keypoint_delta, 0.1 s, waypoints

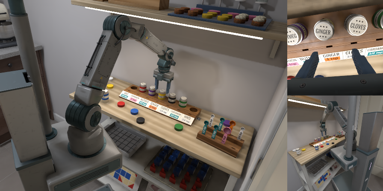R 143 584 1081, 2 100 1, 80 -1 -60, 66. Base. Camera 1544, 3 50 86, 100 -6 0

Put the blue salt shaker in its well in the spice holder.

R446503493497500499499500500 B501500501
